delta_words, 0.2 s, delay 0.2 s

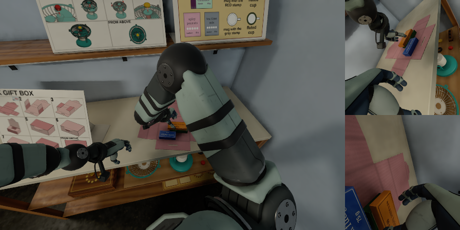R 9 506 438, 48 88 0, 3 -1 100, 53, tips 13 6 105, 20 72 105, 5 72 106, -9 34 55. L -203 500 249, 4 100 5, -47 6 -88, 49, tips 13 -9 104, 20 -70 105, 5 -70 105, -9 -34 55. Base. Head -34 46. Camera 1345, 0 72 69, 100 0 0

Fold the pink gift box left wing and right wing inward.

R left 2 up 34 away 23 tipnear 4 ccw 9 tipleft 5 open 1t500500500i500501500m500501500r500500500 L right 1 near 1 tipaway 0 open 1t500501500i500500500m500500500r500500500 B500500500
